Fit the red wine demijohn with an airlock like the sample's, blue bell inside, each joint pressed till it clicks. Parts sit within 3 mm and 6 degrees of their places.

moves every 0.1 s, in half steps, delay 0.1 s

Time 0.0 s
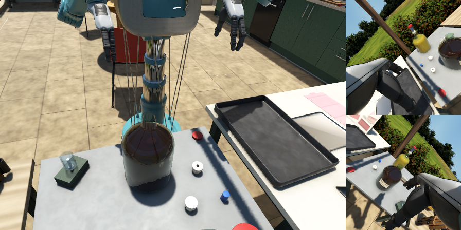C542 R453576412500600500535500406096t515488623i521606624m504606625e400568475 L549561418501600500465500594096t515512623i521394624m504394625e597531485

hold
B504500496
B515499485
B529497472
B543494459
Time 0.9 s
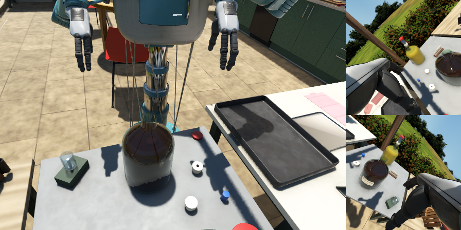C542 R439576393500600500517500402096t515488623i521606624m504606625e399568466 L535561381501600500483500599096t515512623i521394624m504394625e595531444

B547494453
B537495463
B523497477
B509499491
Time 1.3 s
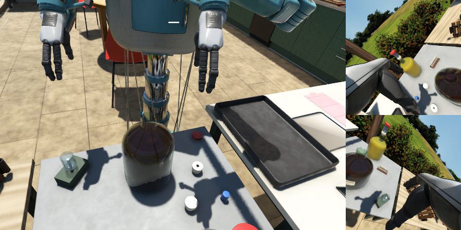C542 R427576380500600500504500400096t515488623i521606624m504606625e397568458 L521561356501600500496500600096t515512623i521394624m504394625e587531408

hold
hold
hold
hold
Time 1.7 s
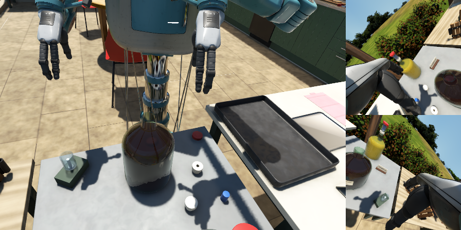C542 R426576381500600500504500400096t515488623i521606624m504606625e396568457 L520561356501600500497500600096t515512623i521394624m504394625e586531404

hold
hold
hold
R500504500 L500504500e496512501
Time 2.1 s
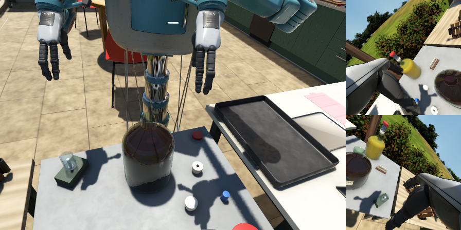C542 R426576381500600500504500400096t515488623i521606624m504606625e396568457 L520561356501600500497500600096t515512623i521394624m504394625e586531404

R499516498e496512499 L499516498e491538504
R500532500e492526500 L500532500e485566506
R500546500e492538502 L500546500e484580508
R500556500e493542506 L500556500e484586510
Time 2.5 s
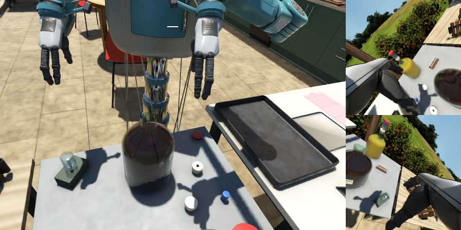C542 R426581381500600500504500400096t515488623i521606624m504606625e395571457 L520566356501600500497500600096t515512623i521394624m504394625e585539405

R499554498e492540502 L499554498e486578508
R499550498502500499500e491538498 L500548500e486570504
R499548498e493538496 L500542500e486566504
R501546498502500499500e497540495 L500542500e486564502
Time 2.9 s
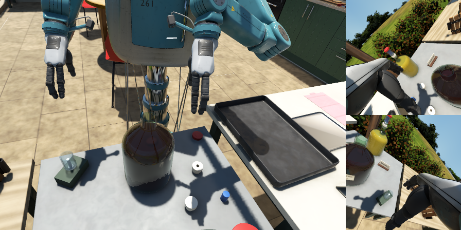C542 R426594380500600501504501400096t515488623i521606624m504606625e393582458 L520578355501600500497500600096t515512623i521394624m504394625e581559407

R501548498502500499500e499542496 L500542500e484564502
R499546498502500501500e500542494 L500538500e482566503
R500536500502500501500e499542488 L500528500e479562497
R500516500e499526490 Le479544499
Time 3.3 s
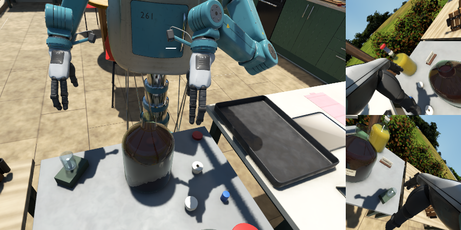C542 R426602380500600503504503400096t515488623i521606624m504606625e393589457 L520585356500600500497500600096t515512623i521394624m504394625e579570407

R500504500
hold
hold
hold
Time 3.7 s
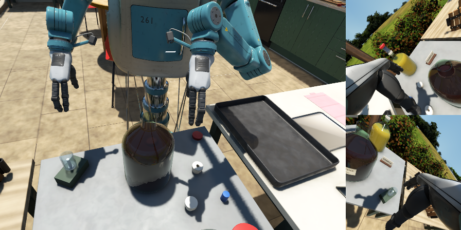C542 R426603380500600503504503400096t515488623i521606624m504606625e393592456 L520585356500600500497500600096t515512623i521394624m504394625e576575407

L504514501500506500500t500498501i500502501m500502500
L511528503500512500500t500493501i500507501m500508500
L518548506500520500500t500489501i500511501m500512500
L522566506500528500500t500488500i500513500m500512500
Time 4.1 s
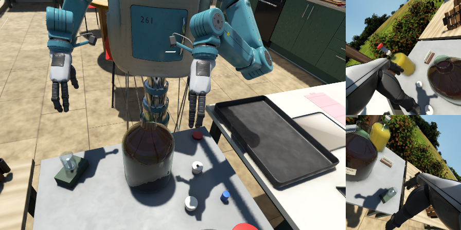C542 R426603380500600503504503400096t515488623i521606624m504606625e393592456 L521590356501600500503500600093t515507624i521400625m504399625e578576409

L525576508500534500500t500491500i500508500m500506500
L527578507500534500500t500490501i500505501m500503500
L527578507501534502500t500497500i500502500m500502500
L526580505501534502500t500496500i500502500m500501500
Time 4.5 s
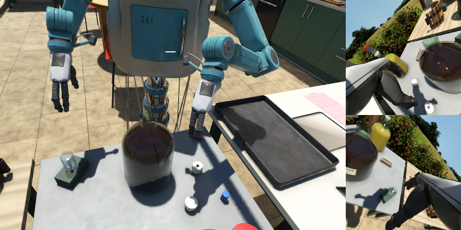C542 R426603380500600503504503400096t515488623i521606624m504606625e393592456 L526606357501600500527500596071t515495625i521410626m504407625e589579419

L526580505499534502500t500485499i500510500m500505500
L526580505498534501500t499500500i500501500m500502500
L526578505500534500500t500496500i500503500m500503500
L524578506500534500500t500508500i500496499
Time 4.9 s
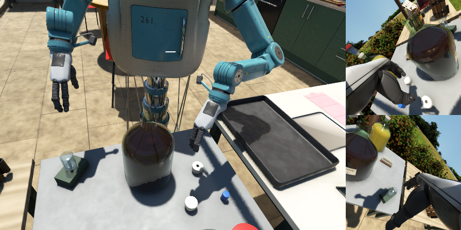C542 R426603380500600503504503400096t515488623i521606624m504606625e393592456 L532623359501600500550500586060t515488625i521415626m504411625e597578428

L522580505501534502500
L518582506501534502500
L515578502500532500500i500499500
L513574501500530500500
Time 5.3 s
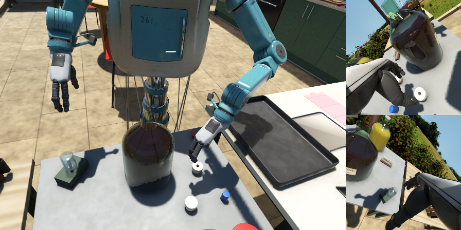C542 R426603380500600503504503400096t515488623i521606624m504606625e393592456 L536640360500600500570500571066t515494624i521413625m504412625e600577430

L506558500498522501500
L502538501498514501500
L501520502
hold
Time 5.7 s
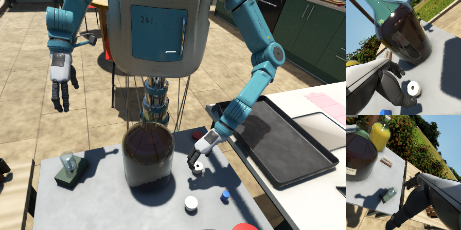C542 R426603380500600503504503400096t515488623i521606624m504606625e393592456 L537651360500600500580500560067t515494624i521412625m504412625e597578428

hold
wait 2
L498510501t500495500i500506500m500505500
L498520501
L498532501t500495500m500505500
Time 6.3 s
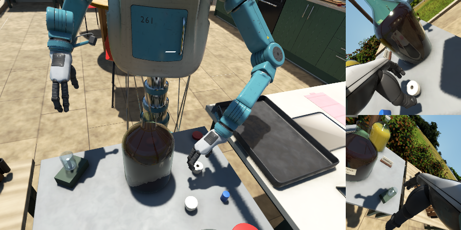C542 R426603380500600503504503400096t515488623i521606624m504606625e393592456 L537652360500600500580500560065t515493624i521413625m504413625e597579428

L498538499t500496500i500505500m500505500
L500536500t500496500i500505500m500505500
L500526500499500498500t500496500i500505500m500505500
L500514500t500496500i500505500m500505500
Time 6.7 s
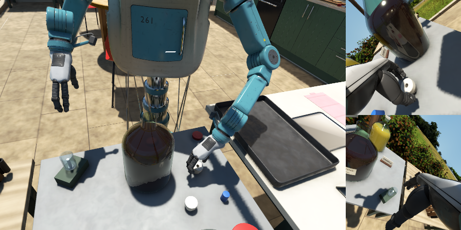C542 R426603380500600503504503400096t515488623i521606624m504606625e393592456 L537660360500600500580500560051t515487624i521422625m504420625e593581427

L500504500500500500500t500496500i500505500m500505500
L500500500t500496500i500505500m500505500
Lt500496500i500505500m500505500
Lt500496500i500504500m500505500
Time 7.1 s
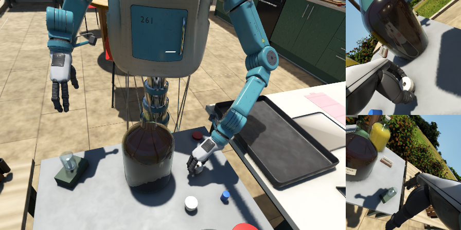C542 R426603380500600503504503400096t515488623i521606624m504606625e393592456 L537661360500600500580500560041t516483624i521427625m504426625e592582427

Lt500496500i500505500m500505500
Lt499500500i500499500m500505500
Lt500487498i500507499m500504499
Lt502474493i499515496m500507497
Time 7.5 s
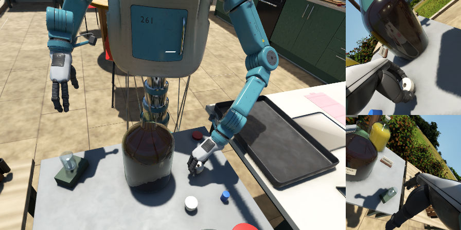C542 R426603380500600503504503400096t515488623i521606624m504606625e393592456 L537661360500600500580500560037t515482625i521429625m504430626e592582427

Lt503468490i499519494m500509496
L500498500
L500484500t502469490i500521493m501513496
L500466500t502469490
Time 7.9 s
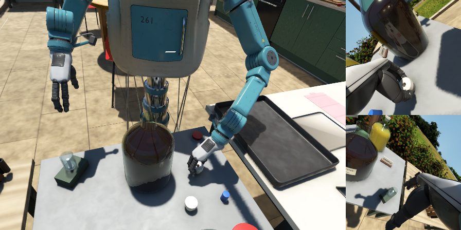C542 R426603380500600503504503400096t515488623i521606624m504606625e393592456 L537659360500600500580500560033t516478624i521431625m504430625e593581427

L496440499t502468490i499522493
L491416498t503467489m500513495
L484400496t503467489m500514495
L479396497t503466488e524466483
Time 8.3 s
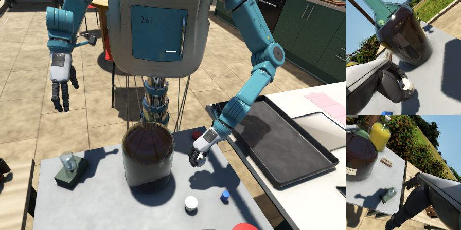C542 R426603380500600503504503400096t515488623i521606624m504606625e393592456 L536646360501600500580500560032t515478624i522433625m504430625e597578428

L474394496502502499500i499521493e517466477
L470396496
L465396495501502502500
L462398496501502502500
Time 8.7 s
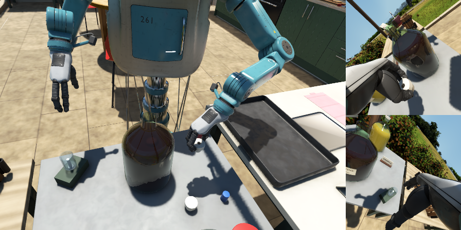C542 R426603380500600503504503400096t515488623i521606624m504606625e393592456 L530624359501600500580499560032t515478624i522433625m503430625e601572424

L457398495
L453400494502502499500
L447404495
L443406495500502500500
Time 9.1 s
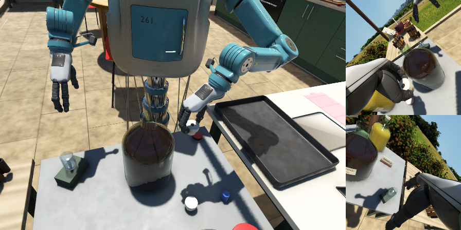C542 R426603380500600503504503400096t515488623i521606624m504606625e393592456 L521602358501600500581499559032t515478624i522433625m503430625e598567416

L434412495
L428418494501502502500
L415434493
L409454493500502500500
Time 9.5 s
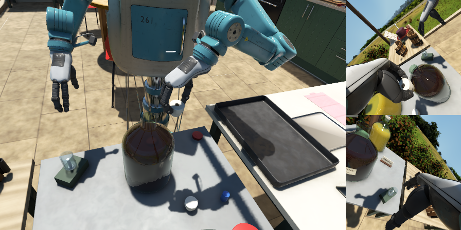C542 R426603380500600503504503400096t515488623i521606624m504606625e393592456 L507584357500600500581500558032t515478624i522433625m503430625e588562403

L418490497
L437520498
L467534499
L487534499
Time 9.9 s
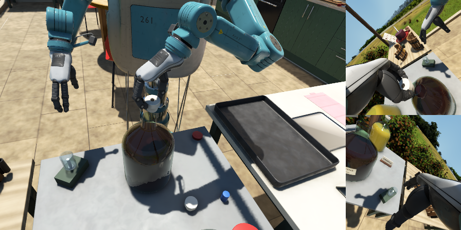C542 R426603380500600503504503400096t515488623i521606624m504606625e393592456 L491583356501600500582499557032t515478624i522433625m503430625e574560396

L500522500
hold
hold
L500500500
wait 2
L497504505493500498500
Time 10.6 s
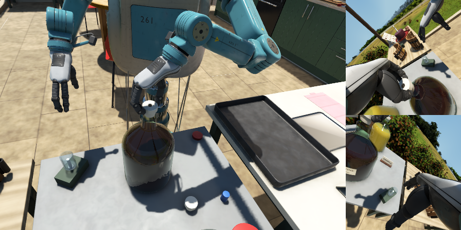C542 R426603380500600503504503400096t515488623i521606624m504606625e393592456 L491587356500600500582500557032t515478624i522433625m503430625e573563397

L496506507489500497500
L495508505491500496500
L499510502
L501512502
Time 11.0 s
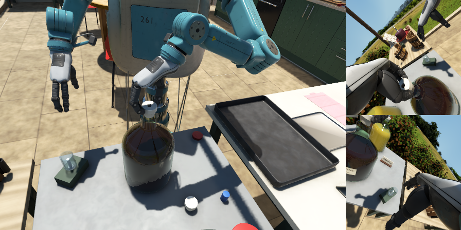C542 R426603380500600503504503400096t515488623i521606624m504606625e393592456 L490588356502600494582501557032t515478624i522433625m503430625e573564397

L502514499
L500516500
L500518500
L500520500
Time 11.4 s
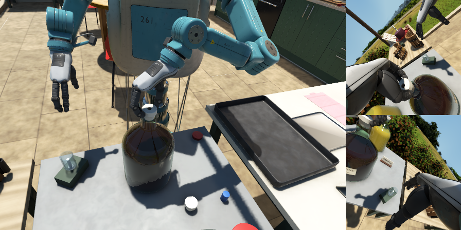C542 R426603380500600503504503400096t515488623i521606624m504606625e393592456 L490591357503600494582501557032t515478624i522433625m503430625e573565398

L500520500
L500516500t504465488m502515494
L500514500
L500518500
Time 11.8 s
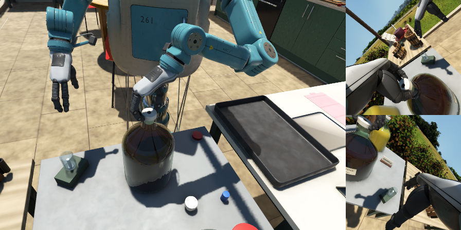C542 R426603380500600503504503400096t515488623i521606624m504606625e393592456 L490594356502600494582501557032t515478624i522433625m504430625e573566399

L500522500
L500526500
L500528500m500513496
L502530501
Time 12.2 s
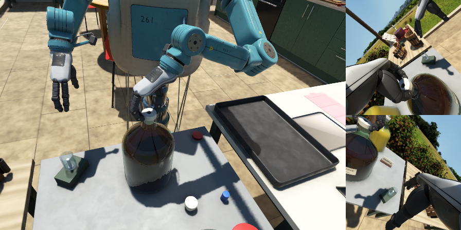C542 R426603380500600503504503400096t515488623i521606624m504606625e393592456 L490595356502600493582502557032t515479624i522434625m505431625e573567400

L502530501
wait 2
L502524499
L502514499
L502506499
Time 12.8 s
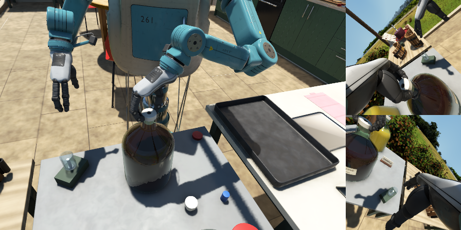C542 R426603380500600503504503400096t515488623i521606624m504606625e393592456 L490595356502600494582502557032t515479624i522434625m504430625e573567399

L500500500
L500498500
hold
hold
R499506488500494500500t500505501i500495501m500494500 Lt501482496i499510497m500507498
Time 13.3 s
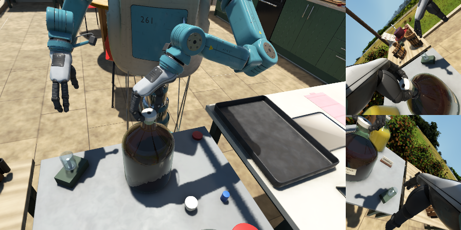C542 R426603380500600503504503400096t515488623i521606624m504606625e393592456 L490594356503600494582501557032t515479624i522433625m504430625e573566399

R499514473500486500500t500511501i500489501m500489500 L500502500t500501500i500501500m500501500
R497524457500478500500t500511501i500488501m500488500 Li500499500m500499500
R496530447498470499500t500512500i500489500m500488500 Lt500501500i500498500m500498500
R497536441498466499500t500509501i500496501m500498500 Lt500501500i500498500m500498500
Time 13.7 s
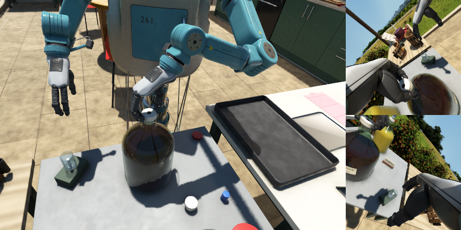C542 R426607373499600503516503401081t515499624i521594626m504595625e391590452 L490594356502600494582501557036t515481625i523432625m504429626e573567399

R497540441498466499500t500501500i500499500m500499500 L500498500t500502500i500498500m500497500
R497542443498466499500t500504500i500498500m500498500 L500486500t500507500i499490500m500492500
R498544445498466499500t501516500i500489500m500493500 L502472501t500511500i499486500m500488500
R499550449498466499500t500500499i500501500m500498500 L510460508t500508500
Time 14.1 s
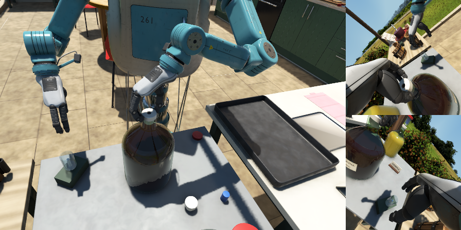C542 R426614363500600502537502407073t515504625i521590626m504592625e389588446 L490594356503600494582501557042t515483625i522428625m504425626e573566399

R498554455498466499500t500503500i500498500m500498500 L523454515
R500556463498468499500t499492499i500504499m500501500 L547460529
R501554471498470499500 L569474542502500501500
R502544483498480501500t500496500 L582492551
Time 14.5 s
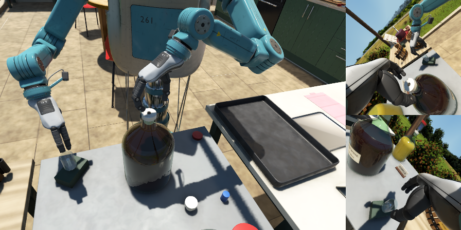C542 R425625353500600501559501419064t515509625i521587626m504589625e389587438 L495585360502600494582501557060t515491625i522416625m504415626e578563399

R500530494498490501500 L584502552504500501500
R499516498 L584510552507500502500
R500506500500498500500 L584514550
L579516547504500501500
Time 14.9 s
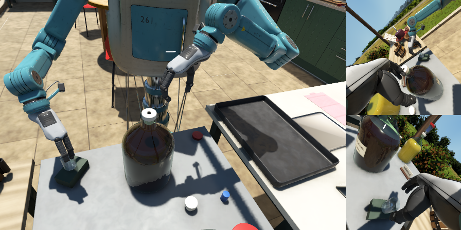C542 R425632350500600500567500425069t515505624i521589625m504589625e390587436 L512584371501600496582502558060t515491625i522416625m504415626e595563410

L569516542506500500500
L549514530
L532510518
L515506509
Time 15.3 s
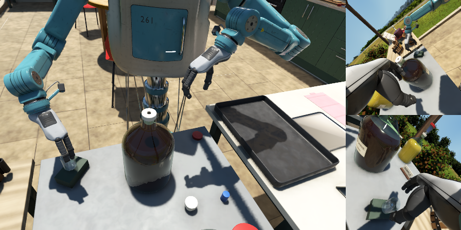C542 R426632350500600500567500426069t515505624i521589625m504589625e390587435 L527587379500600499582501558060t515491625i522416625m504415626e609560423

hold
L500500500
hold
hold
R500514500t500505500i500494500m500495500
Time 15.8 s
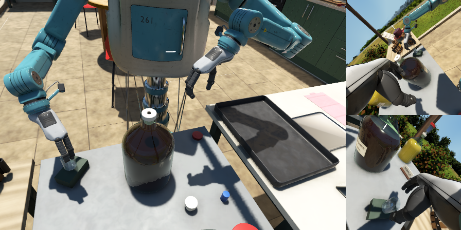C542 R425633350500600500567500426069t515505624i521589625m504589625e390587435 L529588381500600500582500558060t515491625i522416625m504415626e611559426

R500532500
R500548500i500494500m500495500
R500554500t500504500i500495500m500495500
R500550500498500501500t500504500i500495500m500495500
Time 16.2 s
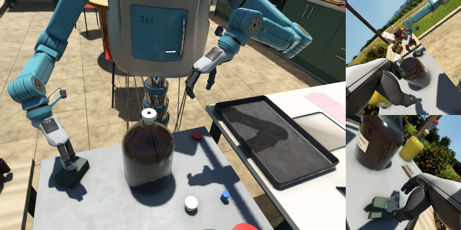C542 R425641350500600501567500426058t515510624i521582625m504583625e393588436 L529588381500600500582500558060t515491625i522416625m504415626e611559426

R500538500t500504500i500495500m500495500
R500522500t500504500i500495500m500495500
Rt500504500i500495500m500495500
Rt500504500i500495500m500495500
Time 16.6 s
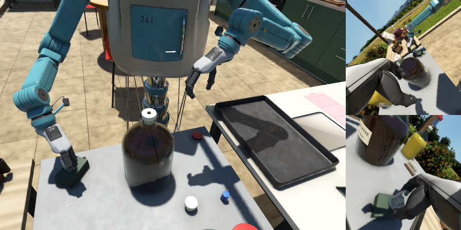C542 R425647350500600500567500426048t515514624i521576625m504578625e394589436 L529588381500600500582500558060t515491625i522416625m504415626e611559426

Rt500504500i500495500m500495500
Rt500504500i500496500m500495500
Rt500504500i500496500m500495500
Rt500505500i500496500m500495500
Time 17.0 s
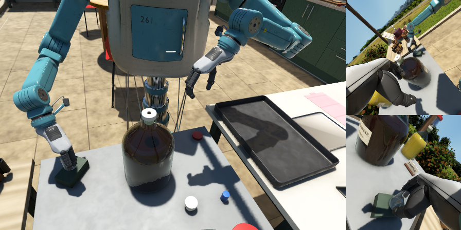C542 R425647350500600500567500426038t515518625i521571625m504571625e394589436 L529588381500600500582500558060t515491625i522416625m504415626e611559426

Rt499500500i500498500m500495500
Rt500507499i500497499m500498499
Rt501521495i500489497m500494497
Rt503534490i499481494m500491496
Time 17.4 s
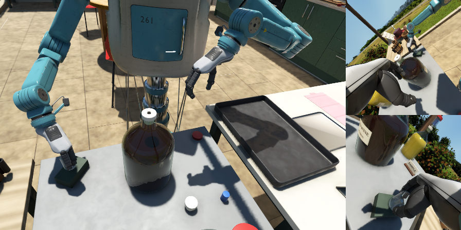C542 R425647350500600500567500426035t515519625i521569625m504569626e394589436 L529588381500600500582500558060t515491625i522416625m504415626e611559426

Rt503535488i499479493m500489496
R500498500t503534488i499477492m501487495
R500484500
R500468500m501486495
